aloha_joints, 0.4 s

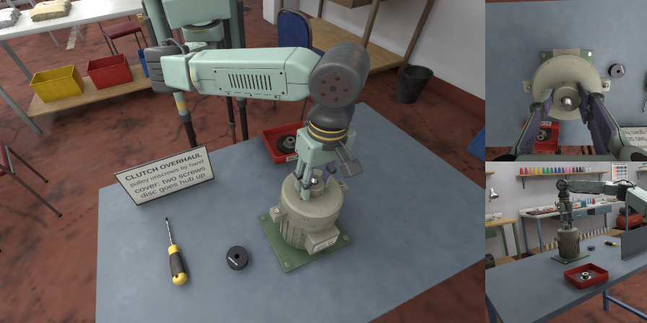R joints 29 109 -87 70 -73 99 42, 822 87 211, 0 0 -100, 3 -100 0, 42. Torso joints 617. Base. Camera 1074 -124 628, -66 16 -74, 32 95 -8
[0.501, 1.898, -1.523, 1.227, -1.274, 1.720, 0.730, 0.35, 0.617, 0.000, 0.000, 0.000]

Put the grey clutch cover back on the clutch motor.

[0.499, 1.903, -1.519, 1.221, -1.271, 1.727, 0.719, 0.27, 0.617, 0.000, 0.000, 0.000]
